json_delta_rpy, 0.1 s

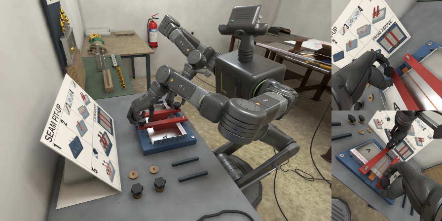R 375 -40 898, 0 0 -100, 98 19 0, 46, tips 15 16 124, 23 77 126, 6 78 126, -10 41 65, -21 39 59. L 566 39 898, 0 0 -100, -99 17 0, 46, tips 15 -16 124, 24 -77 125, 6 -77 125, -10 -40 64, -22 -39 59. Base. Camera 677 658 1353, -28 -79 -55, -95 32 2

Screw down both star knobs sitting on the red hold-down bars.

{"right": {"rotation": {"roll": 0.0, "pitch": 0.0, "yaw": 10.1}}, "left": {"position": {"x": 0.0, "y": -0.4, "z": -0.1}, "rotation": {"roll": -0.1, "pitch": -0.1, "yaw": 10.0}, "grip": 0.48, "ring": {"ring_x": 0.0, "ring_y": 0.0, "ring_z": 1.0}}}
